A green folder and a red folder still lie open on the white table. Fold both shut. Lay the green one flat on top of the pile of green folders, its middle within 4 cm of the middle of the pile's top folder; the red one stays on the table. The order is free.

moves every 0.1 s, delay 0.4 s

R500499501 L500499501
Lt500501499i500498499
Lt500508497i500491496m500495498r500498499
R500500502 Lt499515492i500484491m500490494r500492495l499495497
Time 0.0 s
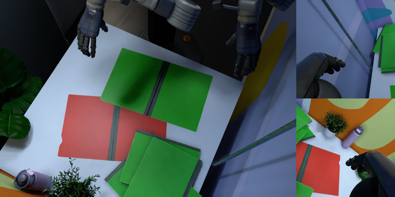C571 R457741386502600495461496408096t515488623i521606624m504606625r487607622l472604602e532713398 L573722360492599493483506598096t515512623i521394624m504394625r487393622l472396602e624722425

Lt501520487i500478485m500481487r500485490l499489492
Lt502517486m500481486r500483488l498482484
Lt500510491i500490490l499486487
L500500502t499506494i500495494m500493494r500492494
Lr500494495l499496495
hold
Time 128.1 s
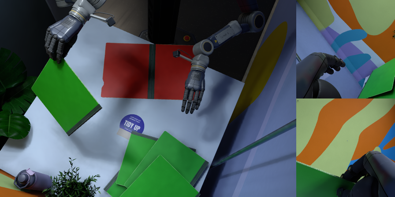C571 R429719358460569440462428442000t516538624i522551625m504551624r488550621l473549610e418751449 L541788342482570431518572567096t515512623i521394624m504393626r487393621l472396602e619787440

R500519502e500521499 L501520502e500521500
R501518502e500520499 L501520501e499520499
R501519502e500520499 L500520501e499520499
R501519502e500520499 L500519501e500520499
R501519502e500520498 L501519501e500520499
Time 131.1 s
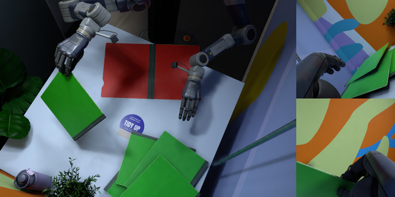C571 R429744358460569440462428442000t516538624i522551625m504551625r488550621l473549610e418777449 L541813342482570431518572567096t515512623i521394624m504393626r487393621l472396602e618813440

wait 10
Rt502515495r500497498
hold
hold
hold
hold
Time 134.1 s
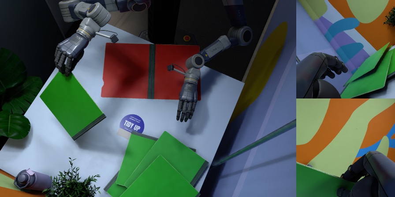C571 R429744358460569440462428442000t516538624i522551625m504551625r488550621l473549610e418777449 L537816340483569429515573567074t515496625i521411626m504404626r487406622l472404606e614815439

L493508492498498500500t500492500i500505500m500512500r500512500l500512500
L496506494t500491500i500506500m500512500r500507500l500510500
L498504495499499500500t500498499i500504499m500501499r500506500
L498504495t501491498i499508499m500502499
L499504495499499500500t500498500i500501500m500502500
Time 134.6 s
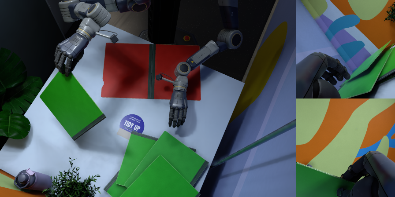C571 R429744358460569440462428442000t516538624i522551625m504551625r488550621l473549610e418777449 L528823333489566425510576565042t515482625i521428626m504422626r487424622l473422609e602815435

L499504495t500491498i500503499m500505499
Ri497483493m500498499r501497499 L498505496t499500500i500498500m500502500
L499505495499499501500t500497500i500501500
L499504495t500503501i500497501m500501501
L498504495
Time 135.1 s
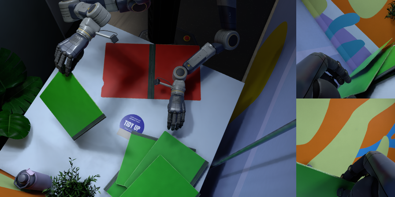C571 R429744358460569440462428442000t516538624i522551625m504551625r488550621l473549610e418777449 L527826329490564424509576564026t516473624i521435625m504430625r487432622l472430609e598814434

L498504495
Rt503517494r500496498 L498504496499499500500
L499504497
L499503498
L500501498
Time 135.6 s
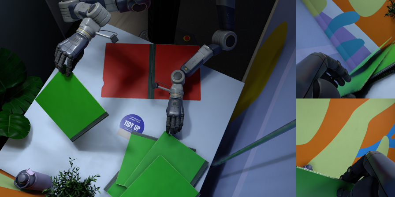C571 R429744358460569440462428442000t516537624i523549625m504551625r488551621l473549610e418777449 L526829326490564424507577563025t515473624i521433625m504433626r487432622l472430609e594813432

L501501499
hold
hold
L500500500499500500500t500501500
L500500499
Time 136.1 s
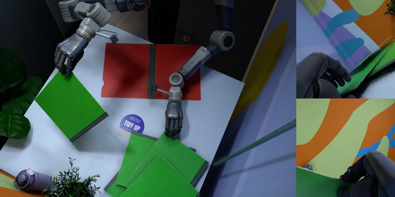C571 R429744358460569440462428442000t516537624i523550625m504551625r488551621l473549610e418777449 L525831324491563423507578563025t515473624i521433625m504433626r487432622l472430609e591812431

L500500497499500500500t500502501
L500499496
L500500494499500500500t499503501
L500500493498500500500
L500500493t499504500
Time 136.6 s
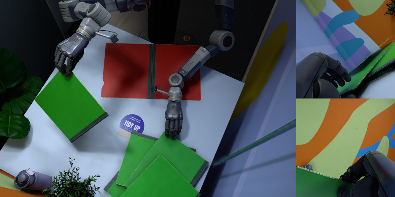C571 R429744358460569440462428442000t516537624i523550625m504551625r488551621l473549610e418777449 L525831323491562422507578562024t515472624i521433625m504433626r487432622l472430609e591811431

L500500493
L500500494
L500500495499500501500t500504501
L500500497t500505501
L501500498
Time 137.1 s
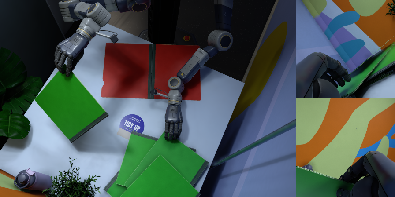C571 R429744358460569440462428442000t516537624i523550625m504551625r488551621l473549610e418777449 L525831319491561421507579560024t515472624i521433625m504433626r487432622l472430609e588809429

hold
hold
hold
L501501501501500500500t500502501i500505500m500506500r500506500l500505500
Rt504518494i496486493r501495498 Lt500501500
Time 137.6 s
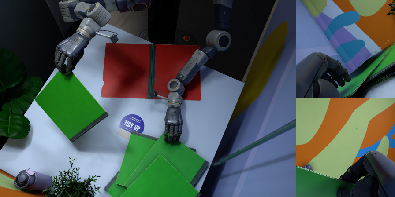C571 R429744358460569440462428442000t516537624i523550625m504551625r488551621l473549610e418777449 L524831316490560421506580560025t515473624i521433625m504433626r487432622l472430609e585807428

L501500502501500501500i500505500m500506500r500506500l500505500
L501500503i500505500m500506500r500506500l500505500
L501498504499500502500i500505500m500506500r500506500l500505500
L502497504498500503500i500506500m500506500r500506500l500505500
L502497503i500506500m500506500r500506500l500505500
L501497503499500502500i500506500m500506500r500506500l500505500
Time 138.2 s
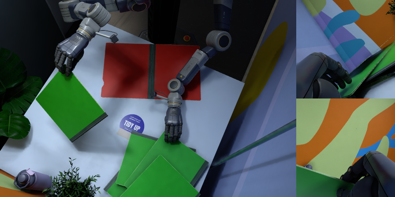C571 R429744358460569440462428442000t516537624i522550625m504551625r488550621l473549610e418777449 L524831316490561421506579561019t515472624i521437625m504438626r487437622l472434609e586807428

L500497503499499503500i500506499l500505500
Lt501493499i500503499m500502499r500504499l500506500
L501498502499500501500t501485497i499505498m500503498r500504499l501507500
Lt502479495i499507497m501505497
L501497501500500502500i499507497m501507496r501503499
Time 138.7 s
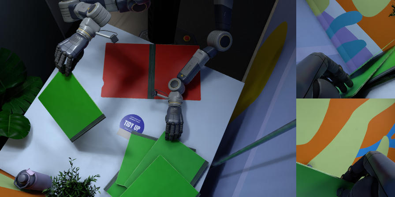C571 R429744358460569440462428442000t516538624i521551626m504551625r488549621l473549610e417777449 L525831317488560421504580560013t515474624i521445626m504447626r487446622l472441609e587808429

L501495501499500503500t502483495i500508497m501510495r501504498
L502493501498500503500l500501500
L503491501498499504500
L503488501497499506500
L503486501496499507500
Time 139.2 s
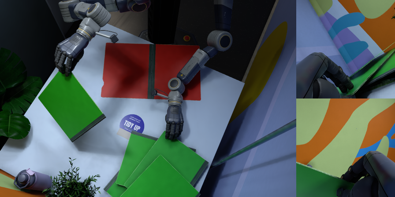C571 R429744358460569440462428442000t516538624i521551626m504551625r488549621l473549610e417777449 L525830318486558420501581558006t515469624i520450624m504447626r487450622l473450609e587809429

L503486501496499506500
L503486501496499506500
L502487501496499506500t501486496i499509496m500508496r501504498
L502488502496499505500
L501491502498500504500
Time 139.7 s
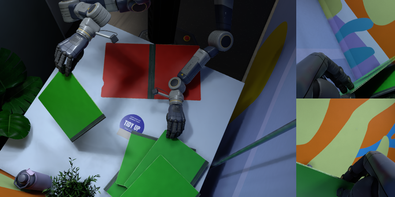C571 R429744358460569440462428442000t516538624i521551626m504551625r488549621l473549610e418777449 L526824318483551416493585553002t515467623i521451624m504449626r487451621l473451609e588809429

L501494502499500502500
L501497501499500501500
hold
hold
L501499503
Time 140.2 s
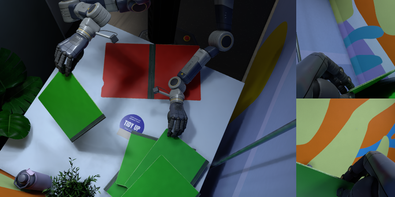C571 R429744358460569440462428442000t516538624i521551626m504551625r488549621l473549610e417777449 L526818318479543412484587547000t515466623i522453624m503451625r487452621l473451609e589808429

L501499506t501484495i498507497m501505497
L501499509
L501498511
L501498514
L500499515
